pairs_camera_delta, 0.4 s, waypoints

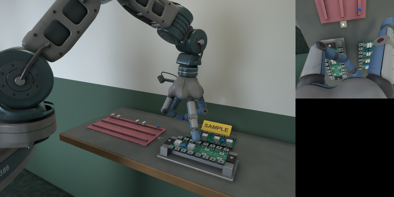R 117 82 676, -3 95 31, 99 -1 13, 1, tips 0 -9 127, 121 0 141, 0 11 128, -121 0 141. Base. Camera 341, 3 -96 -27

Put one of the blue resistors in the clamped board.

position x=+59 y=+30 z=-71 rotation rx=-0.7 ry=+28.9 rz=+7.6 grip=-1 thumb thumb_x=+0 thumb_y=+0 thumb_z=+0 index index_x=+0 index_y=+0 index_z=-1 middle middle_x=+0 middle_y=-1 middle_z=-1 ring ring_x=+0 ring_y=+0 ring_z=+0 | base forward=+0 left=+0 turn_left=+0.0
